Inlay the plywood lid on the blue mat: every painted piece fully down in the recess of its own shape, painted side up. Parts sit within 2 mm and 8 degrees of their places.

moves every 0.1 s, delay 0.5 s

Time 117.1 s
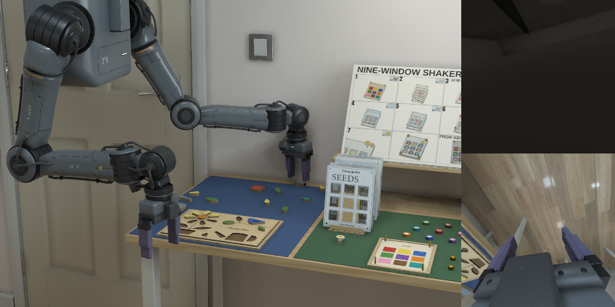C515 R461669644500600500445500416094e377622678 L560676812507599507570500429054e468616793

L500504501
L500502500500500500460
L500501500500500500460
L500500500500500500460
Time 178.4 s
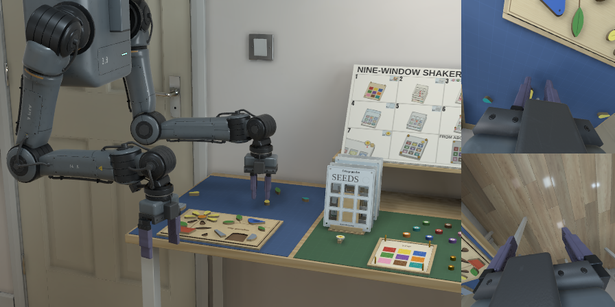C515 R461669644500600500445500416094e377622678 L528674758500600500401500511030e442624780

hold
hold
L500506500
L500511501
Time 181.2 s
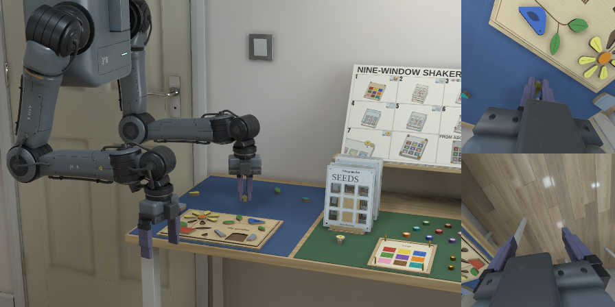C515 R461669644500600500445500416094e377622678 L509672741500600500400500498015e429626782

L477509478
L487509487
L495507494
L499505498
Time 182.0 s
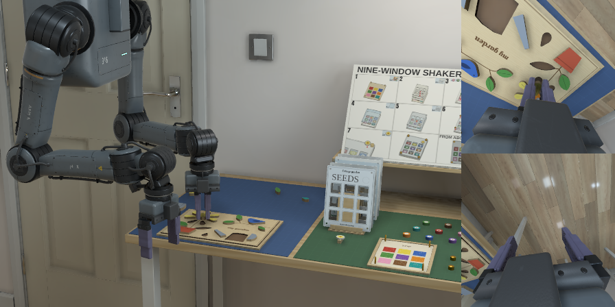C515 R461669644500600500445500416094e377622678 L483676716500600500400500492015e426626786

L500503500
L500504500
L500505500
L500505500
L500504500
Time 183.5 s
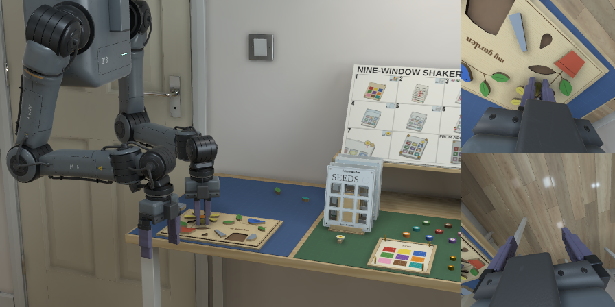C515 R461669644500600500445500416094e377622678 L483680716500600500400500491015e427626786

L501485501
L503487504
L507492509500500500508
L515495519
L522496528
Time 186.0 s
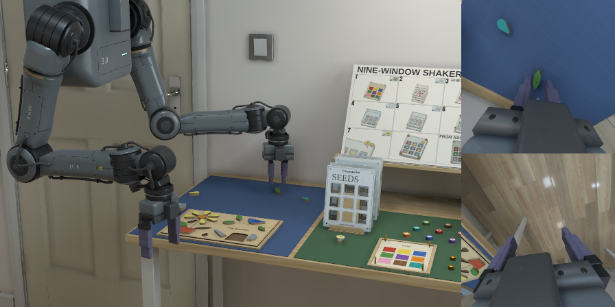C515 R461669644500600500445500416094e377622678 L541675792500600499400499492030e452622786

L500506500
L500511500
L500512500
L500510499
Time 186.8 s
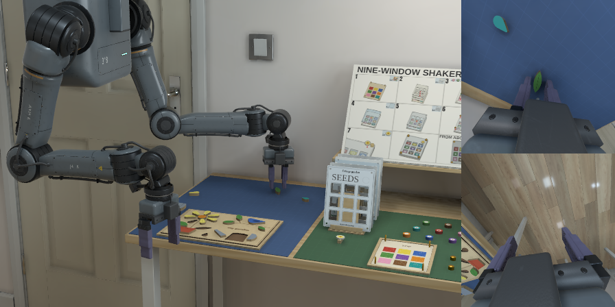C515 R461669644500600500445500416094e377622678 L541679792500600500400500492030e452622788

hold
hold
hold
L500499500
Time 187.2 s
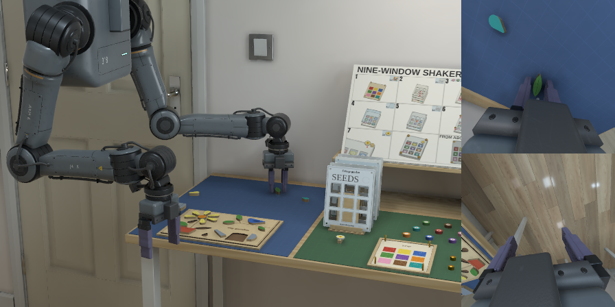C515 R461669644500600500445500416094e377622678 L541681792500600500400500492030e452623788

L500491500
L500483499
L498484496500498500500
L494490491500495501500
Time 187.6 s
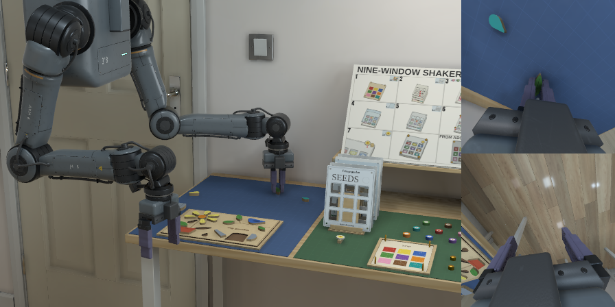C515 R461669644500600500445500416094e377622678 L541681792500600500400500492015e452623788

L488493483500491501500
L483494475500487500500
L475495465500482500500
L470496458500477500500
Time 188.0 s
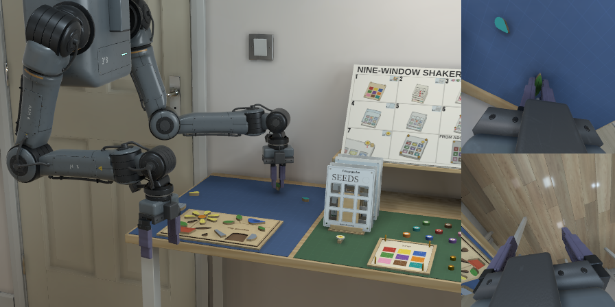C515 R461669644500600500445500416094e377622678 L541676792501600500400501492015e451623787

L466498452500474500500
L464499448500472501500
L463500446500471501500e480502510
L463500446499471500500e486501512
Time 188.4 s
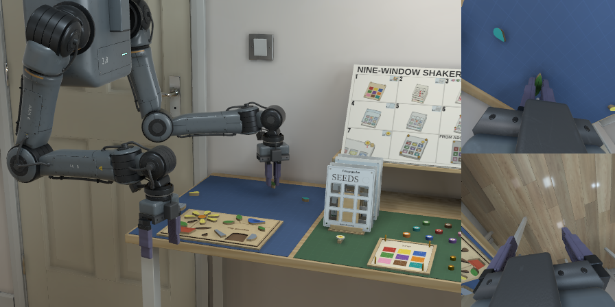C515 R461669644500600500445500416094e377622678 L533673781500600500404500472015e443624784

L462501447499471500500e491500510
L462501447499471501500
L463500446500471500500
L464500447500471500500
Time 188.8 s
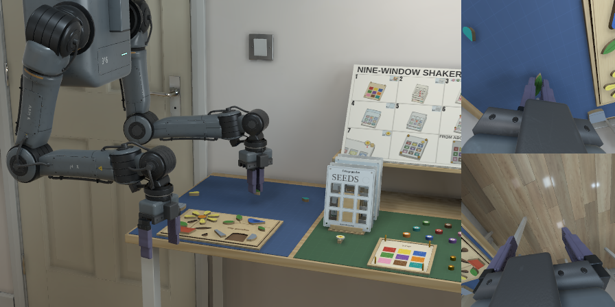C515 R461669644500600500445500416094e377622678 L518672758500600501424501435015e432626786

L466502451499473500500
L470503454499476500500
L475505462500480501500
L481506471499484500500
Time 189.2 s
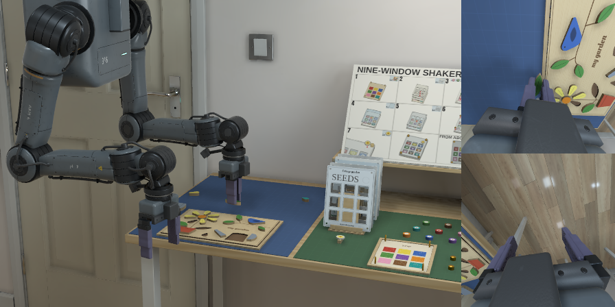C515 R461669644500600500445500416094e377622678 L503672737500600500455500411015e430626789

L487506481499489500500
L492506489500494500500
L497506494500497500500
L499505498
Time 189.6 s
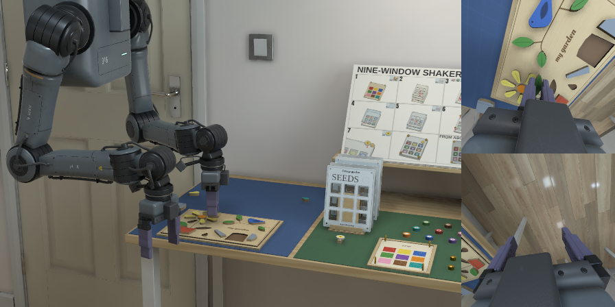C515 R461669644500600500445500416094e377622678 L488674714500600501495501400015e436625786

L500503500
L500501501
hold
hold
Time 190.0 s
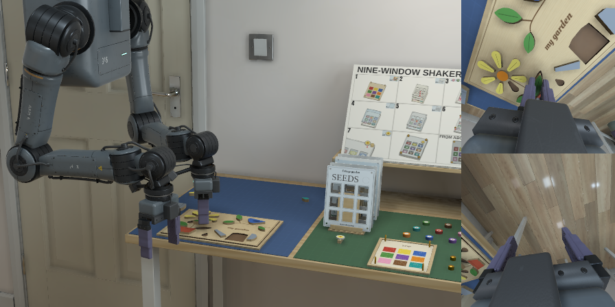C515 R461669644500600500445500416094e377622678 L484676708500600500507500400015e437625784

L500502500500499500500
L500504501
L500505500500499500500
L500505500
L500504500
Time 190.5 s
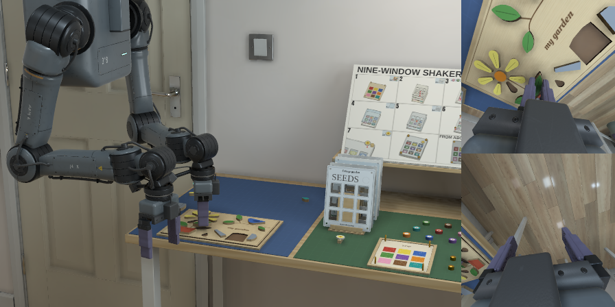C515 R461669644500600500445500416094e377622678 L484677708500600500507500400015e436625783

L500503500
L500502500
hold
hold
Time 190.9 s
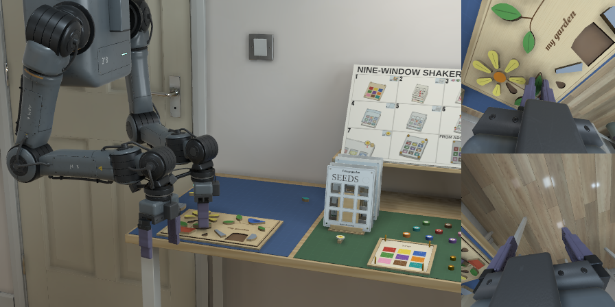C515 R461669644500600500445500416094e377622678 L484679708500600500508500400015e435625783

L500501500500500500510
L500501500500500500507
hold
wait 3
L500496500
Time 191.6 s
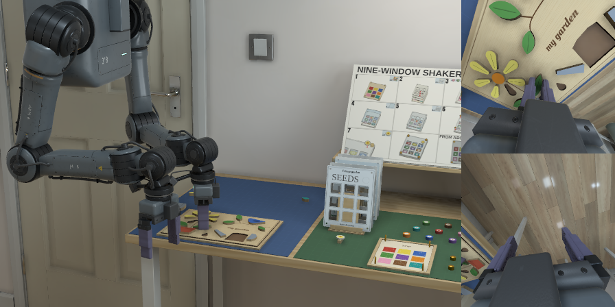C515 R461669644500600500445500416094e377622678 L484680708500600500509500400015e435625783

L500488500
L500485503
L500489509
L499494519500499500508
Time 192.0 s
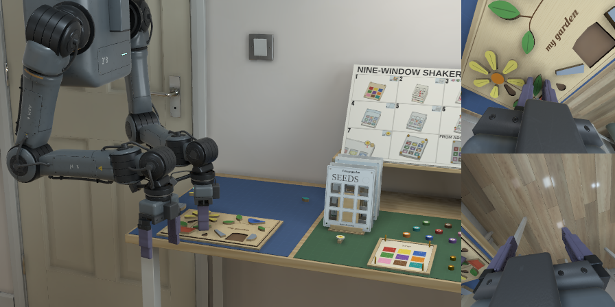C515 R461669644500600500445500416094e377622678 L484680708500600500509500400022e435625783

L497496530
L496497543500499500500
L495498555500498500500
L495499562
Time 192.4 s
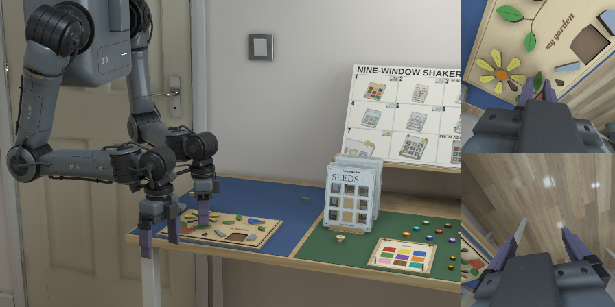C515 R461669644500600500445500416094e377622678 L484675710500600500509500400022e436625785

L494500563501498501500
L494500563501498500500
L495500563500498500500
L495501564500498500500
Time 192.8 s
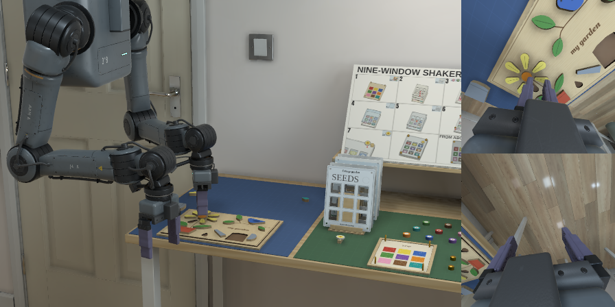C515 R461669644500600500445500416094e377622678 L483673725500600500510499401028e432625795

L495502562500498500500
L496502556501498500500
L496502547501498500500
L498502536
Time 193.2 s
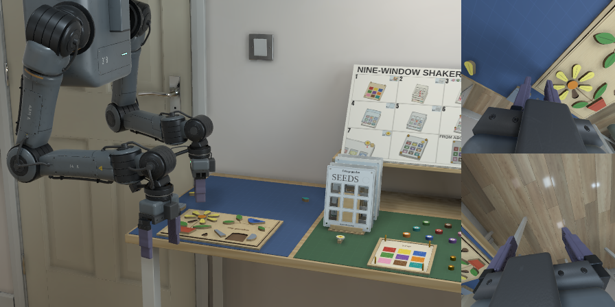C515 R461669644500600500445500416094e377622678 L480673753500600500513500401030e416622810

L498503523
L499504511
L500505504
L500504501
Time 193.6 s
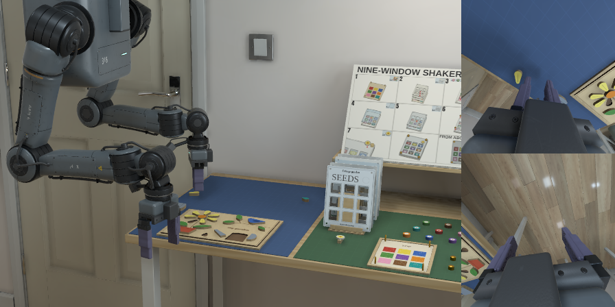C515 R461669644500600500445500416094e377622678 L477673779500600499516499401030e395616807

hold
hold
L500501500
hold
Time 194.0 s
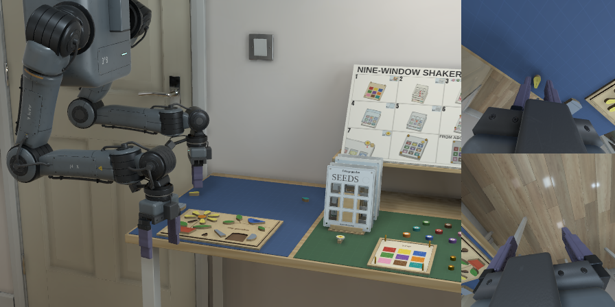C515 R461669644500600500445500416094e377622678 L476675788500600500517500401030e389615798

L500503499500499500500
L500508500
L500512500500499500500
L500511499
L500508499
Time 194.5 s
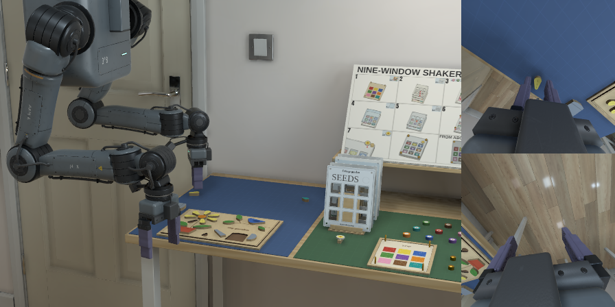C515 R461669644500600500445500416094e377622678 L476676788500600500517500401030e389615798

L500504500
L500502501500500500470
hold
hold
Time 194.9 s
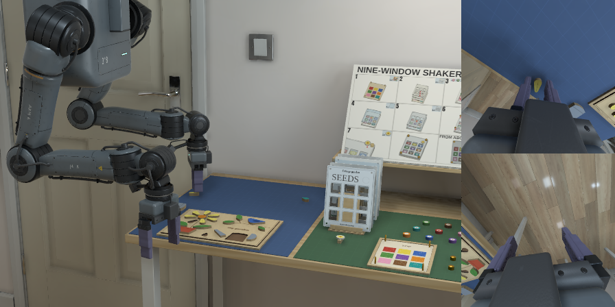C515 R461669644500600500445500416094e377622678 L476679787500600500518500402030e389616794

hold
hold
hold
L500495500
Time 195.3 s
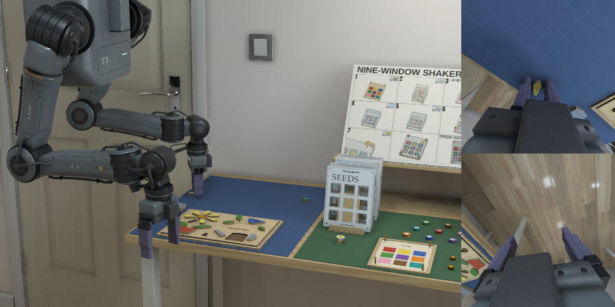C515 R461669644500600500445500416094e377622678 L476681788500600500518500402030e389616793

L500486500
L500483498500502500500
L500487495500505500500
L499492490500511500500
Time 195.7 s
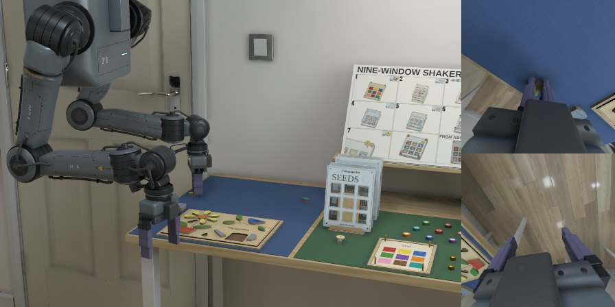C515 R461669644500600500445500416094e377622678 L476681788500600500518500402015e389616793

L499494483500518500500
L499494476500526500500
L499494469500534500500
L499496463499540500500
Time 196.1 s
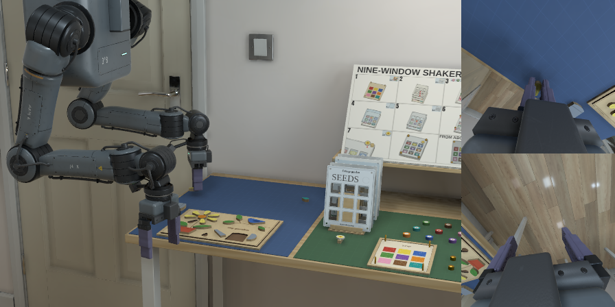C515 R461669644500600500445500416094e377622678 L477676787500600500516500401015e389615799

L498498458499545500500
L498499455499547500500e523508506
L498500456500548500500e525509501
L498500456500548501500e523510491
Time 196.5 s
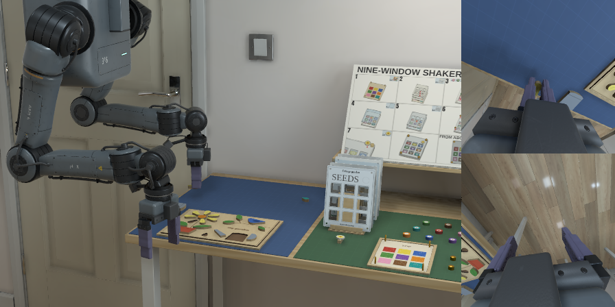C515 R461669644500600500445500416094e377622678 L476673778500600501484501401015e392615807

L498500455499548501500e521510485
L498500455499548500500e520510481
L498500456499548500500e519510477
L498501458500546500500e518509475
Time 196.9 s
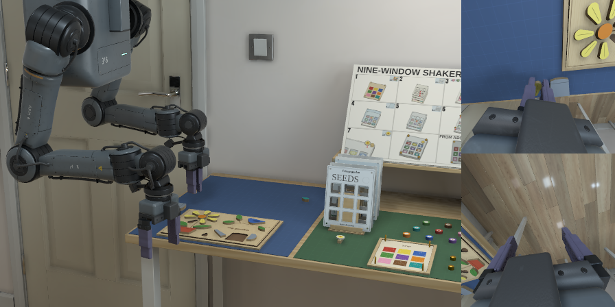C515 R461669644500600500445500416094e377622678 L475672762501600500431501428015e399617811

L499502461500542500500e516507474
L499504466499536500500e513504477
L499505473499529501500e510503481
L499506481500521500500e508502487
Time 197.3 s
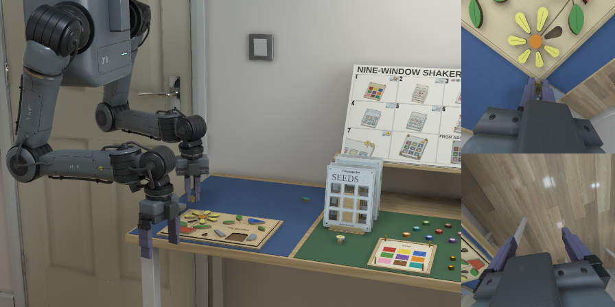C515 R461669644500600500445500416094e377622678 L475672741500600500400500503015e412623804

L499507488500514500500e506501492
L500506493500508500500
L500506498
L500504500
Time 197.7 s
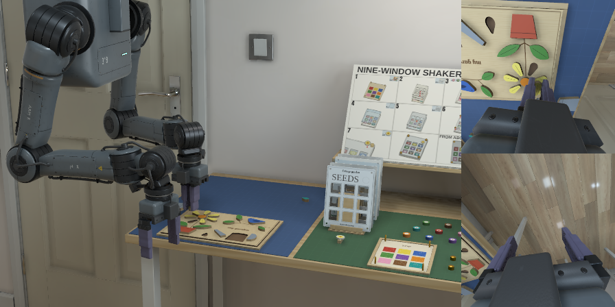C515 R461669644500600500445500416094e377622678 L474674725500600500419500559015e418625794

hold
hold
L500502501500499500500
L499504501
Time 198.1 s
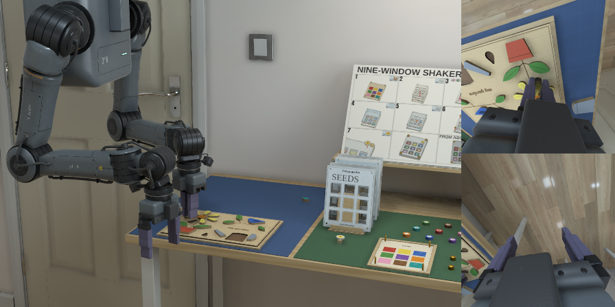C515 R461669644500600500445500416094e377622678 L474676720500600500432500573015e420625792

L499505501
L500505500
L500504500
L500504500
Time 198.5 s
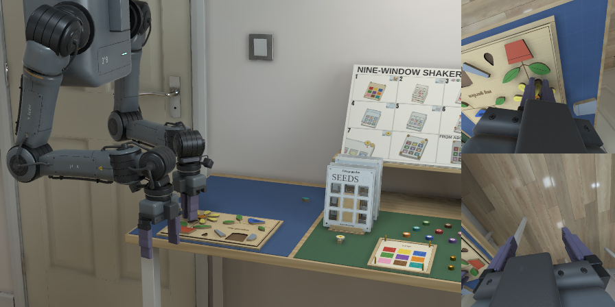C515 R461669644500600500445500416094e377622678 L474677720500600500431500573015e421625792

hold
hold
L500501500500500500510
L500501500500500500507
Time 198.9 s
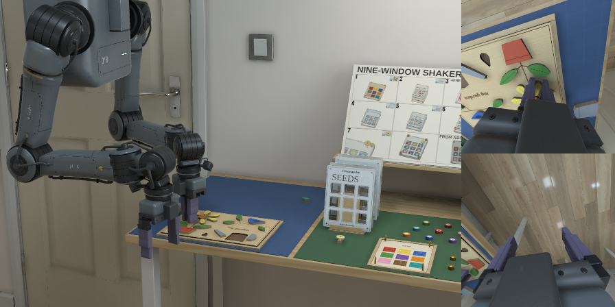C515 R461669644500600500445500416094e377622678 L474679720500600500431500573015e421625793

hold
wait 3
L500499500
L500492500
L501485500500499500500
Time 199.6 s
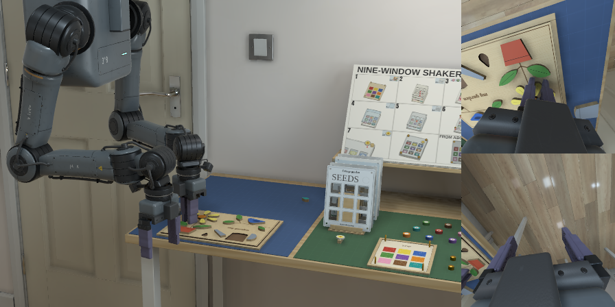C515 R461669644500600500445500416094e377622678 L474680720500600500431500573018e421625793

L504487502500497500500
L509493505500495500507
L518496510500490500500
L527496515500485500500
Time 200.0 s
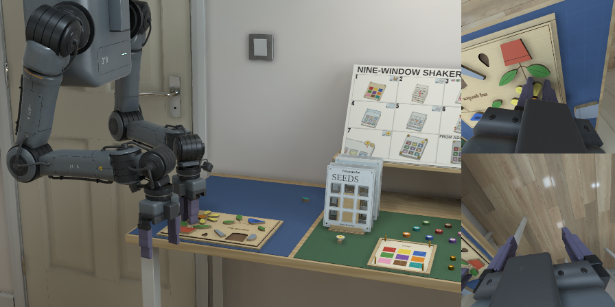C515 R461669644500600500445500416094e377622678 L474679720500600500431500573022e421625793

L537496520500480500500
L545497525500475500500
L552499529500471500500
L556499531500469500500
